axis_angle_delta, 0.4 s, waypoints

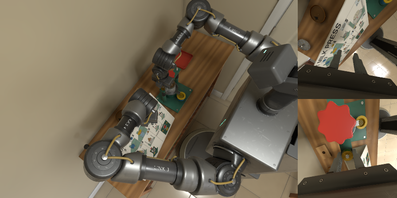R 487 -35 1054, 0 0 -100, -100 -2 0, 31. L 425 200 1131, 0 0 -100, -89 -45 0, 35. Base. Camera 191 359 1993, 32 -28 -91, -82 -56 -11

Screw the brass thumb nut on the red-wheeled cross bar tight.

right position: 0.0 0.0 0.0; rotation: 0.00 0.02 -1.00 0.8; gripper: 4.6
left rotation: -0.11 -0.99 -0.04 0.1
base: 0.0 0.0 0.0
